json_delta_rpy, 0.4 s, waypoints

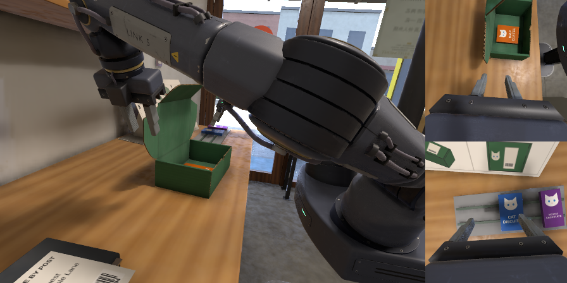R 521 -455 910, 36 -1 -93, -5 -100 -1, 100. L 569 208 1011, -5 -44 -90, -99 11 0, 40. Base. Camera 355 634 1125, 15 -95 -28, -98 -18 9

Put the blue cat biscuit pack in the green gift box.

{"right": {"position": {"x": 10.6, "y": -44.7, "z": -7.8}, "rotation": {"roll": -0.4, "pitch": 0.2, "yaw": 0.5}}, "left": {"position": {"x": 0.0, "y": -0.3, "z": 0.1}}}
